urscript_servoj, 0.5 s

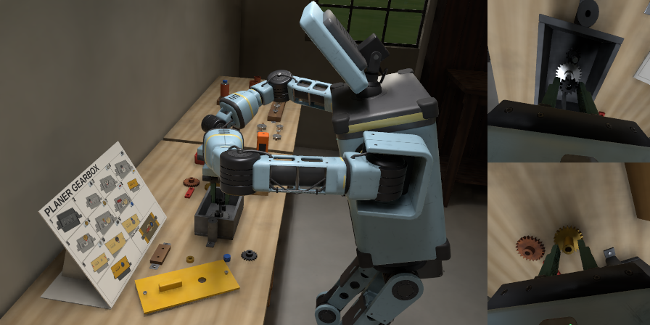R joints 111 32 -114 83 -84 68 -29, 544 -211 45, 0 0 -100, -98 20 0, 35. L joints 106 12 -99 87 89 -81 166, 472 4 86, 0 1 -100, 100 -1 0, 33. Torso joints 475. Base. Camera 231 1200 815, 13 -89 -44, -99 -16 4
servoj([1.9366, 0.5669, -1.9912, 1.4517, -1.4650, 1.1945, -0.5116]) # right
rq_move(174) # right
servoj([1.8472, 0.2012, -1.7247, 1.5248, 1.5519, -1.4163, 2.8918]) # left
rq_move(179) # left
set_torso([0.475])
set_base([0.000, 0.000, 0.0000])

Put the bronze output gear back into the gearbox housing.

servoj([1.9316, 0.5674, -1.9933, 1.4538, -1.4749, 1.1852, -0.5071]) # right
rq_move(255) # right
servoj([1.8065, 0.1946, -1.7437, 1.5068, 1.5155, -1.3867, 2.8870]) # left
rq_move(255) # left
set_base([0.000, 0.000, -0.0001])
